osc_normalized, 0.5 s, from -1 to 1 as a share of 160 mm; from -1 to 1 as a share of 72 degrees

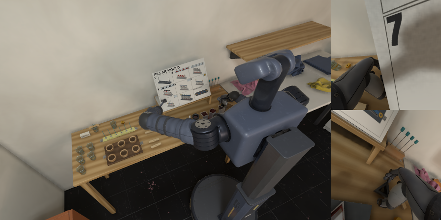R 538 -263 18, 0 0 -100, 97 -26 0, 59, tips 15 10 124, 24 84 125, 6 84 125, -10 40 66, -22 40 59. L 682 286 22, 19 -22 -96, -86 -51 -5, 58, tips 15 -10 124, 24 -83 126, 6 -83 125, -10 -40 66, -21 -39 60. Base. Camera -286 486 1097, 66 -20 -72, -37 -93 -8

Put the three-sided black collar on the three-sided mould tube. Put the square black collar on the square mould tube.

[0.000, 0.000, 0.000, 0.000, 0.000, 0.000, -0.24, 0.000, 0.000, 0.000, 0.000, 0.000, 0.000, 0.000, 0.000, 0.000, 0.000, 0.000, 0.000, 0.000, 0.000, 0.000, -0.003, -0.003, -0.019, 0.000, 0.000, 0.000, -0.21, 0.000, 0.000, 0.000, 0.000, 0.000, 0.000, 0.000, 0.000, 0.000, 0.000, 0.000, 0.000, 0.000, 0.000, 0.000, 0.000, 0.000, 0.000]
